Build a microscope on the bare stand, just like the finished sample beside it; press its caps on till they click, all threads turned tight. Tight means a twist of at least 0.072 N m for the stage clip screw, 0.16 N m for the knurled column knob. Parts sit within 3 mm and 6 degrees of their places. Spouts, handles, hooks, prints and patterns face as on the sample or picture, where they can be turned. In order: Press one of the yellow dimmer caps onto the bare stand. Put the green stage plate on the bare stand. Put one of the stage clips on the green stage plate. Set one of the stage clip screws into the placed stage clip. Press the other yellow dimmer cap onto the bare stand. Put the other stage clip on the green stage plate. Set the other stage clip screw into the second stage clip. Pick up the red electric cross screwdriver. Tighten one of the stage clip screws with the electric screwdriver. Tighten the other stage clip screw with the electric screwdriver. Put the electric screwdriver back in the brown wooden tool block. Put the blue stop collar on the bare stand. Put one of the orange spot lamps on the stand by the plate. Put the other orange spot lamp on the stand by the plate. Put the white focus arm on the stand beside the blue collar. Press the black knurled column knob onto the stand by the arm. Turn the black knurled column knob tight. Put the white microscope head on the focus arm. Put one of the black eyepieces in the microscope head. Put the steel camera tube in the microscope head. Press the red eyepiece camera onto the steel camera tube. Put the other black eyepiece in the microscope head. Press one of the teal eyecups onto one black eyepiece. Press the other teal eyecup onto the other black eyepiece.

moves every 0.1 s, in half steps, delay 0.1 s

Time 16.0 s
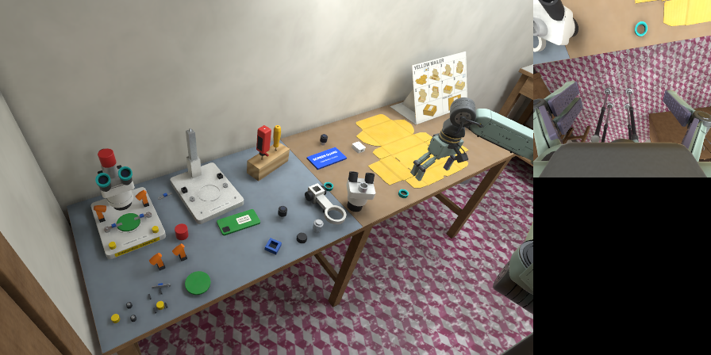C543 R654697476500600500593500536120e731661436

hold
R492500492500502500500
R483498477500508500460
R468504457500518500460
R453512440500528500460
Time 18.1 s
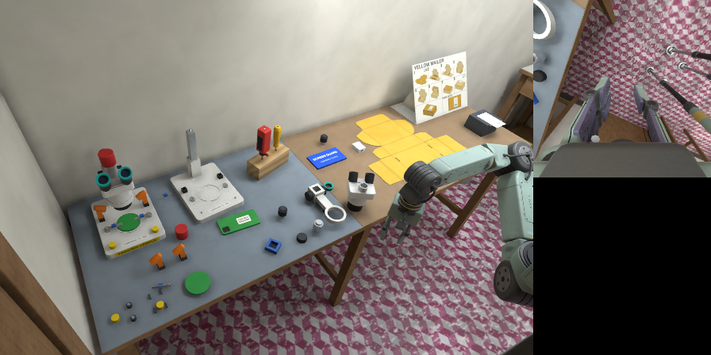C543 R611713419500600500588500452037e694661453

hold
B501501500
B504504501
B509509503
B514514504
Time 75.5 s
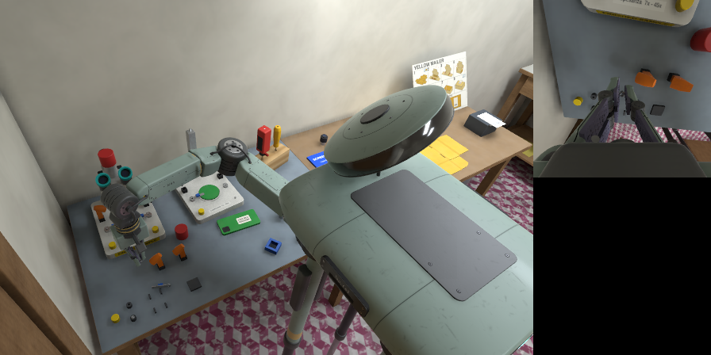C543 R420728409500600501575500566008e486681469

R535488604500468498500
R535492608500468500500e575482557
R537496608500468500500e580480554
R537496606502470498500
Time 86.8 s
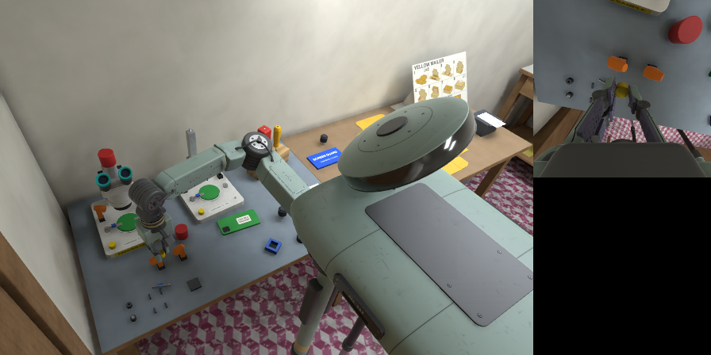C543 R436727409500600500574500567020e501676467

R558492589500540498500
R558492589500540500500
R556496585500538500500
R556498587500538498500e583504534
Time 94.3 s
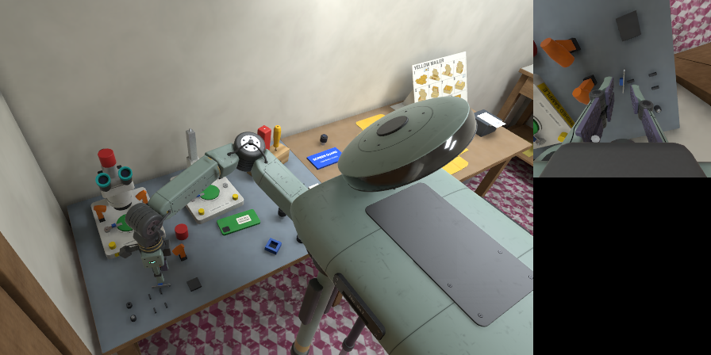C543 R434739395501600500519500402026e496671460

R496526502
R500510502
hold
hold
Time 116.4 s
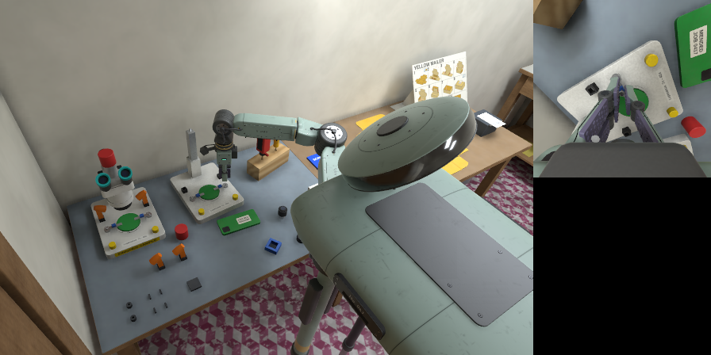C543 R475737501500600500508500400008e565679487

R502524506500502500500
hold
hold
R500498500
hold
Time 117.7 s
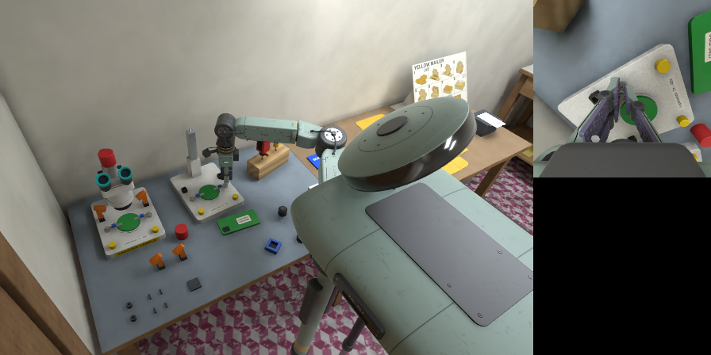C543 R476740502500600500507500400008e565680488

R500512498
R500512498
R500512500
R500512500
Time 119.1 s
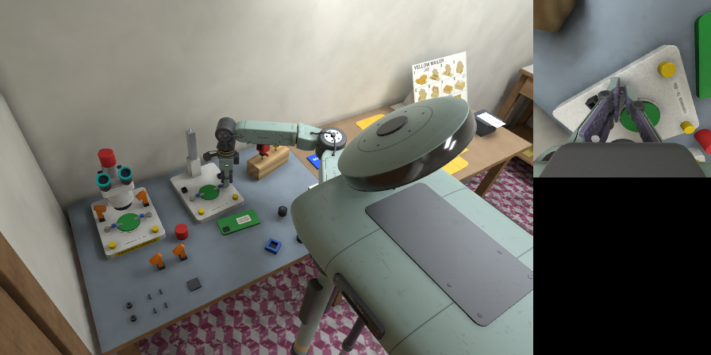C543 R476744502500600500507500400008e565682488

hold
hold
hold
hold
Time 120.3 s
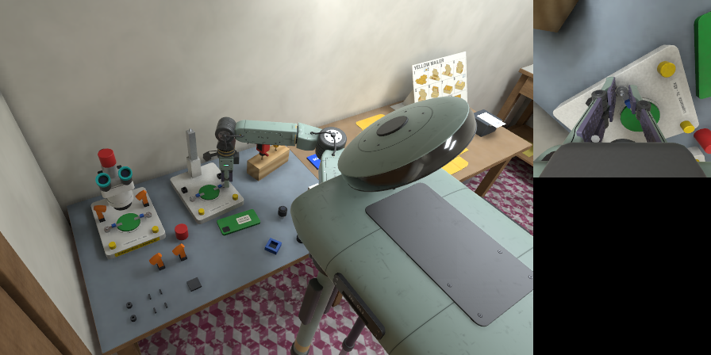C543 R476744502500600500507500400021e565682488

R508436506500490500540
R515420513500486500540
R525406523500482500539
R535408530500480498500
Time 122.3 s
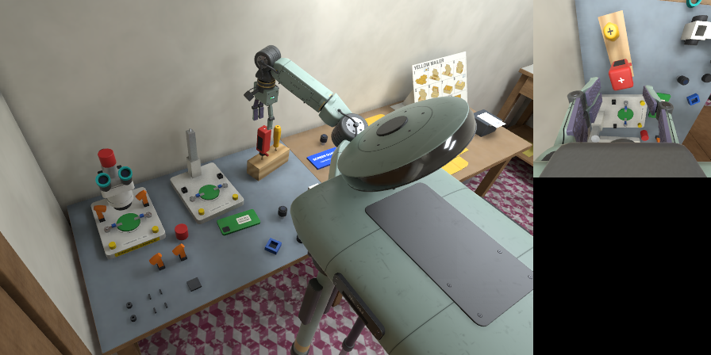C543 R509691531500600500556500417066e576663480

R500502500500498502500
R500504500500492502500
R502506500500486500500
R502514502500476500500
R500522502500470502500
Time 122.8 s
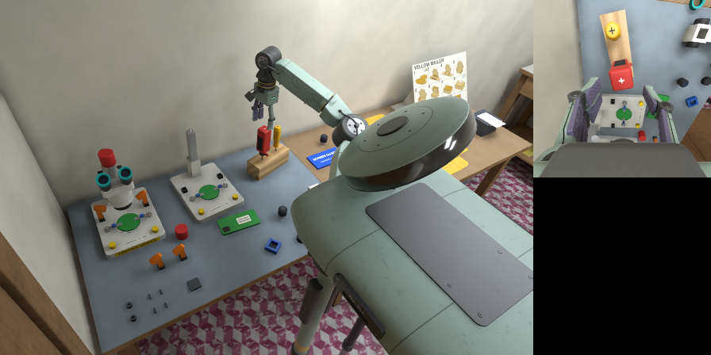C543 R509691531500600500560500420066e576664480

R500538502500476502500
R500552500500486500500
R500562500500494500500
R500564500e520522503
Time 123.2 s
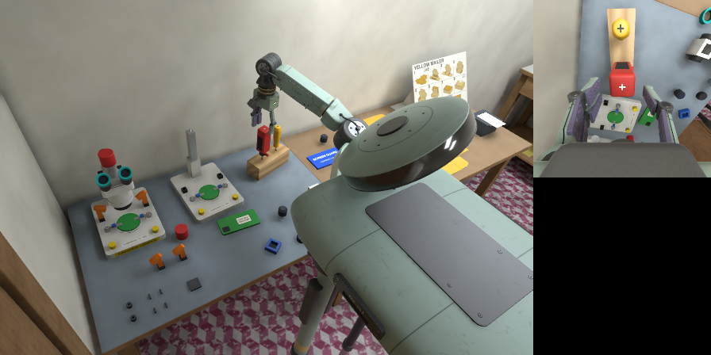C543 R510698532499600500572501431066e579668482

R502562500e520508497
R500556500500500500460e516508497
R500546500500500500460
R500532500500500500460
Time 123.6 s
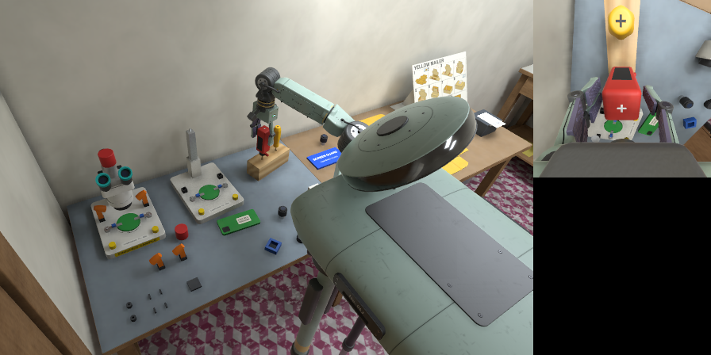C543 R509713531499600500573501432066e583672482

R500516500
hold
R500500500
R500500500500500500460
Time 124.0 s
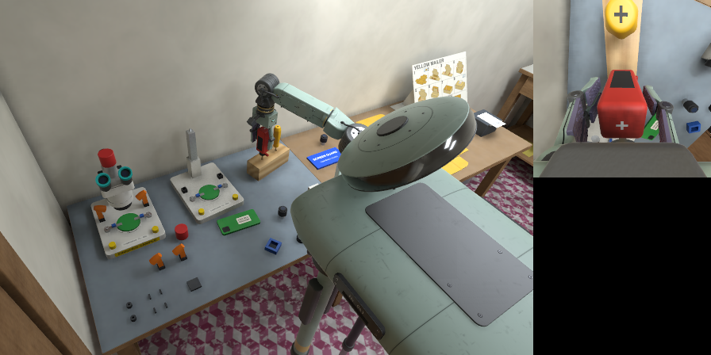C543 R510716532499600500573501431062e583673482

R500500500500500500460
R500500500500500500460
R500500500500500500460
R500500500500500500490
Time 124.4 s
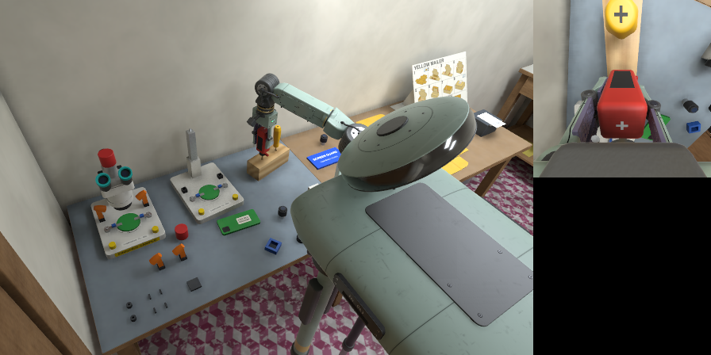C543 R510716532499600500573501431042e583673482

R500500500500500500490
R500500500500500500490
hold
R500496500
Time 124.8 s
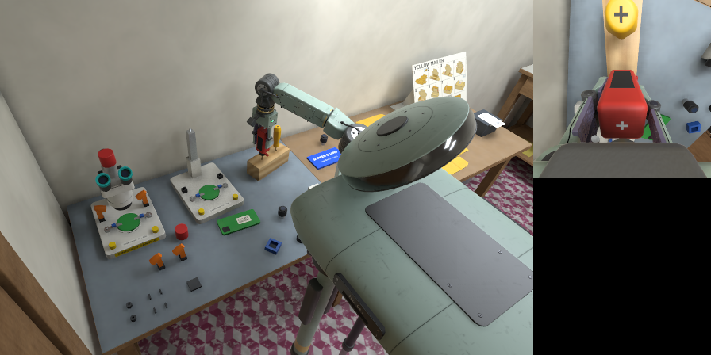C543 R510716532499600500573501431042e583673482

R500482500
R500462500
R500446498
R500438498
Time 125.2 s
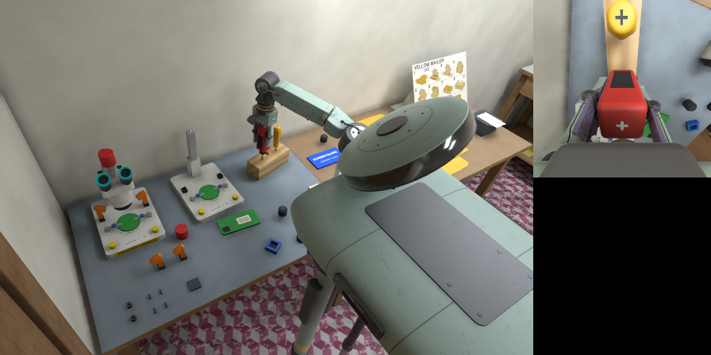C543 R510711532499600500573501431041e582670481

R500438500
R498438498
R494436496
R485432487500498500500
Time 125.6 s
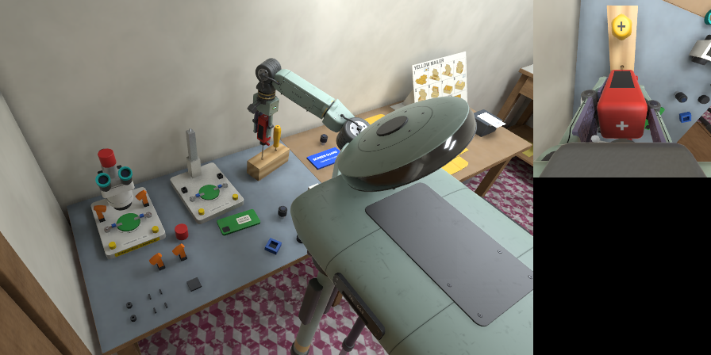C543 R510700531499600500573501431041e580666481

R460444464500496500500
R433462441
R415484428502496498500
R409500426500494498500
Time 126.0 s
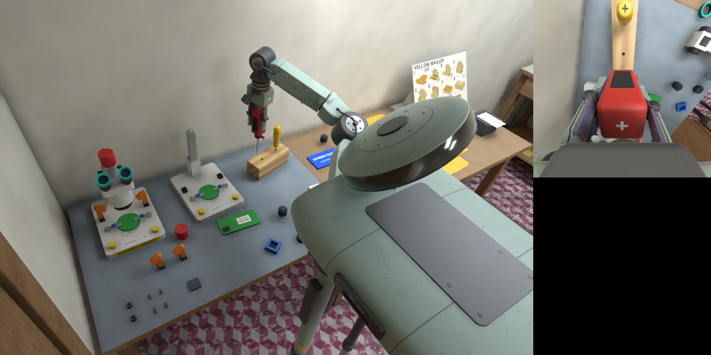C543 R502689525499600500574501433041e574660479

R409514426500494500500
R413524428500494500500
R423540434
R434552445500496500500
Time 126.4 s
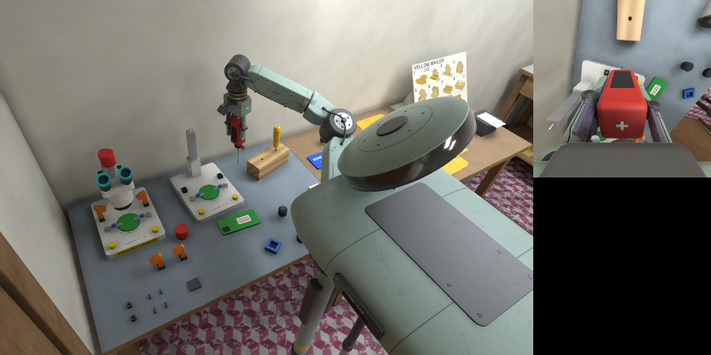C543 R483692509500600501577500436041e564659480

R459552466
R483542485498498502500
R496526496
hold
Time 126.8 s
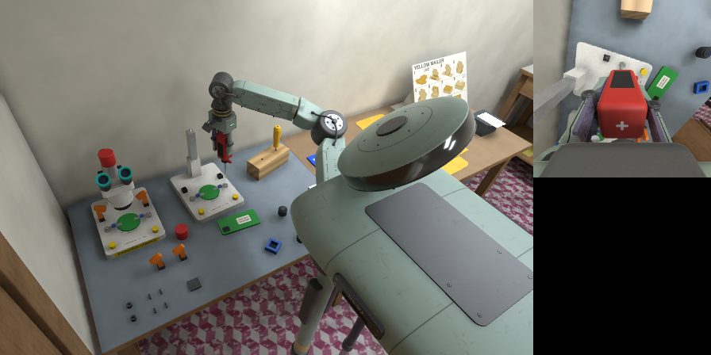C543 R474703501500600500578500438041e560664483

hold
hold
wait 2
R500502500
R500508500
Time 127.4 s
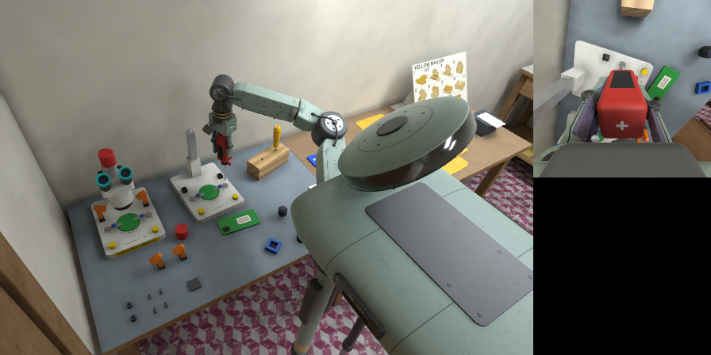C543 R474703501500600500578500438041e560664483

R502510500
R502510500
R500508500
R500510500
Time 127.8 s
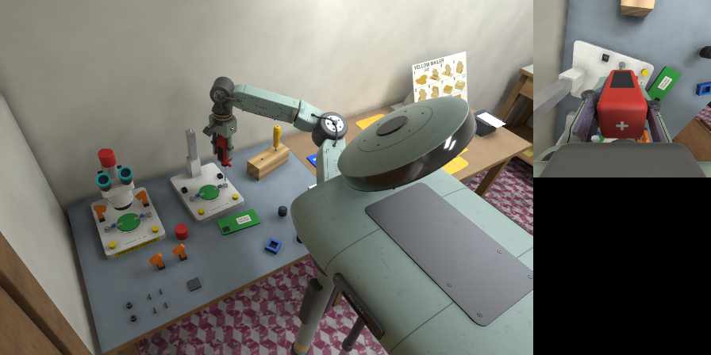C543 R474706501500600500578500438041e560665483

R500510500
R502510500
R502508500
R500498500
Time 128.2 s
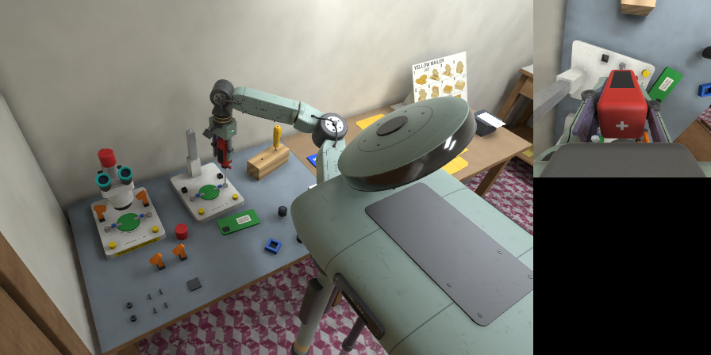C543 R474708501500600500578500438041e561666484

R500496500
hold
hold
hold
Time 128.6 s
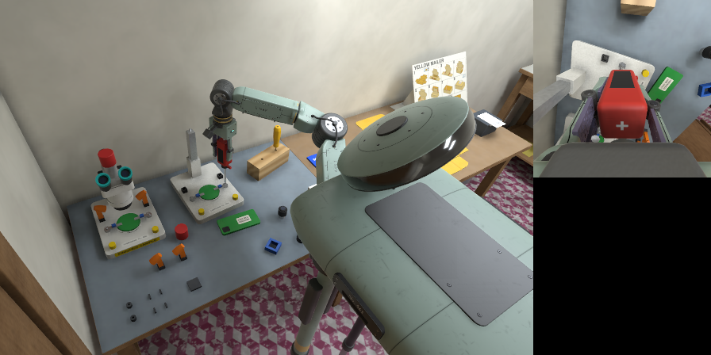C543 R474708501500600500578500438041e561666483

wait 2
R500500500
R500504500
R500510500
R500512500
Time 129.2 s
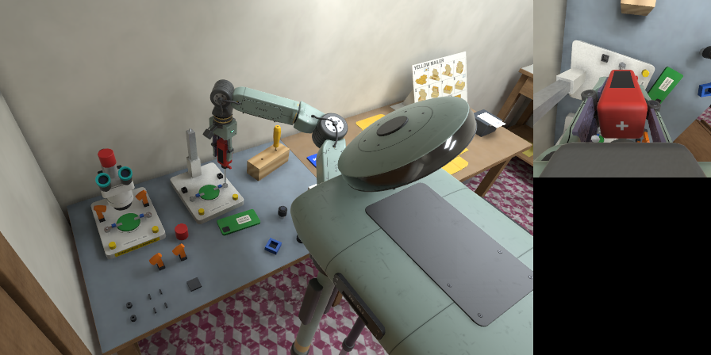C543 R474708501499600500578501438041e561666484

hold
R500512502500500498500
hold
hold
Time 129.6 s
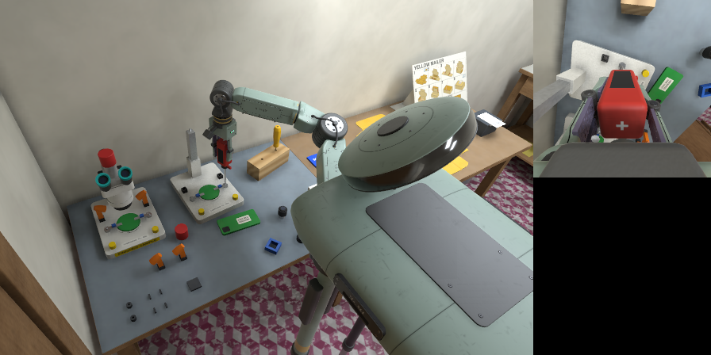C543 R474708501500600501578500438041e560666484

hold
hold
hold
hold
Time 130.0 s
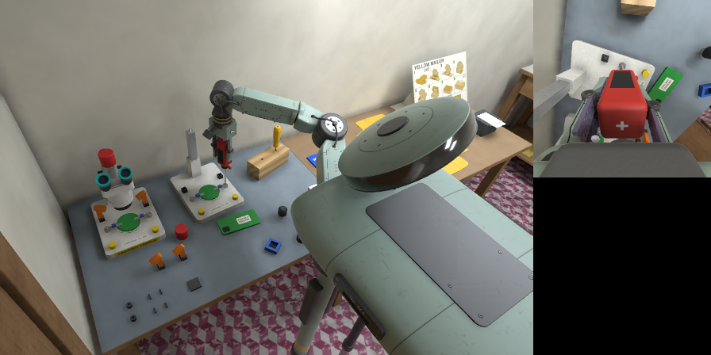C543 R474708501500600500578500438041e560666484

hold
hold
R502512502
hold
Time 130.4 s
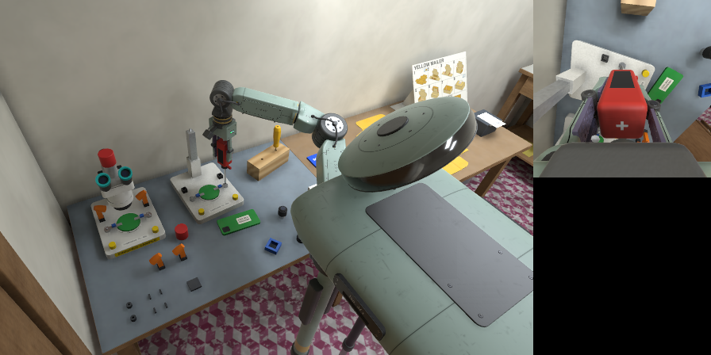C543 R474708501500600500578500438041e560666484

hold
hold
hold
hold
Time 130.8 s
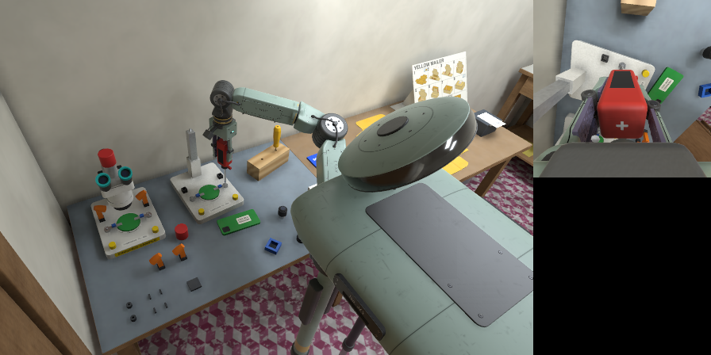C543 R474708501500600500578501438041e561666484

hold
R500512502
hold
hold
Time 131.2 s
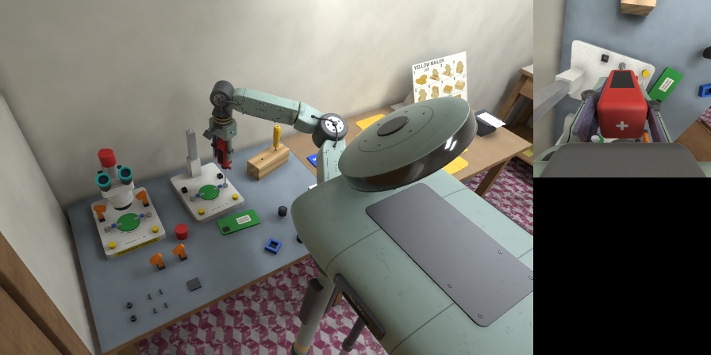C543 R474708501500600500578500438041e560666484

hold
hold
hold
hold
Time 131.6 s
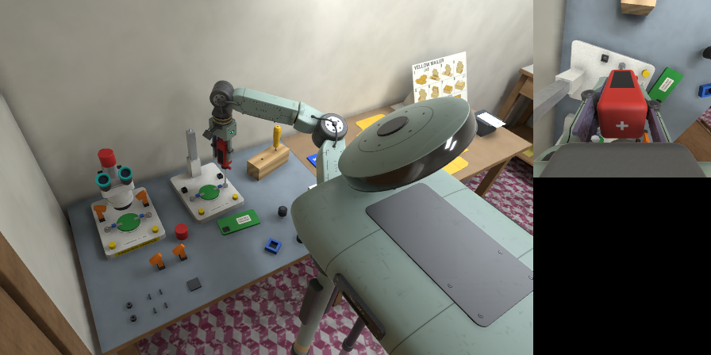C543 R474708501500600500578500438041e560666484

R502512502
hold
hold
hold
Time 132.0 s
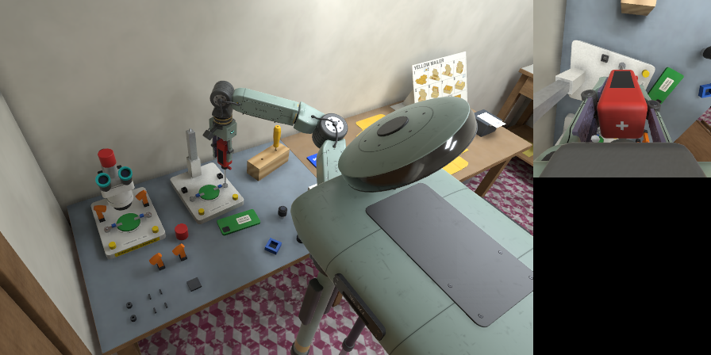C543 R474709501500600500578501438041e561666484

hold
hold
hold
R500510502
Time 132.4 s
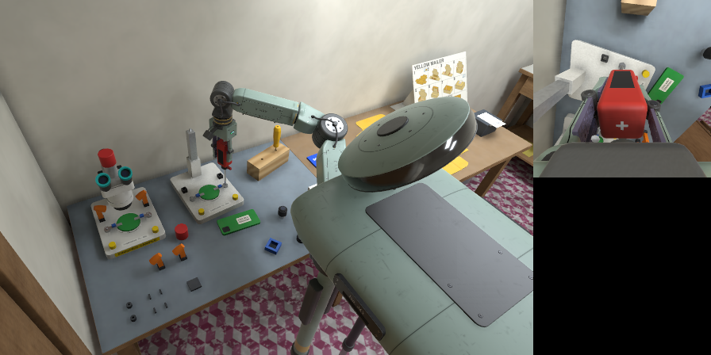C543 R474709501500600500579501438041e561666484

R500512502
hold
hold
R502510502
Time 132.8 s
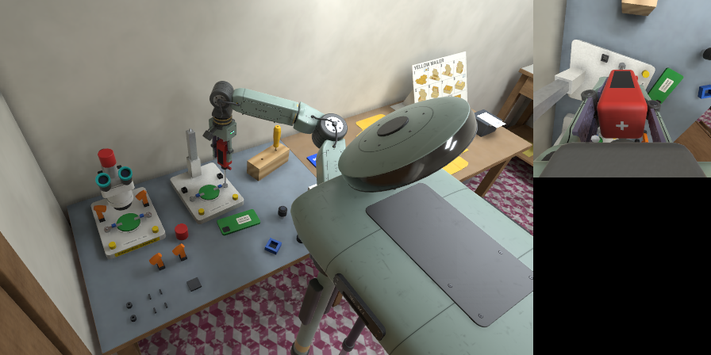C543 R474709501500600500579500439041e560666484

hold
R502512502
hold
hold
hold
